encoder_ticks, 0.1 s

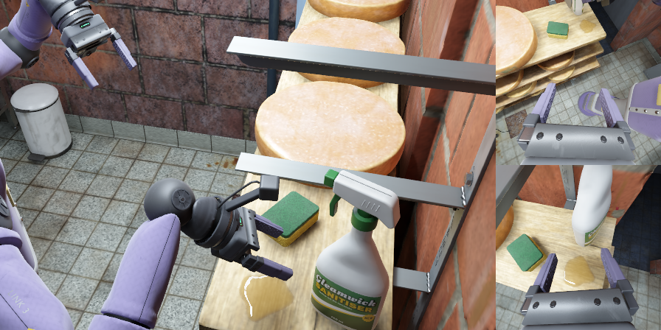R joints 20 69 -10 128 -147 87 58, 378 -330 1386, 70 -36 -61, -43 -90 5, 68. L joints 66 46 -26 123 -78 88 -3, 301 63 1497, 21 -72 -66, -97 -25 -3, 68. Torso joints 717. Camera 102 -690 1961, 39 63 -67, 85 -53 0
2274,2833,1932,3506,371,3039,2708,68,2801,2568,1748,3448,1165,3053,2014,68,717

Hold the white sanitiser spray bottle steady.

2382,2737,1796,3480,231,3146,2769,68,2799,2569,1748,3449,1165,3052,2013,68,718
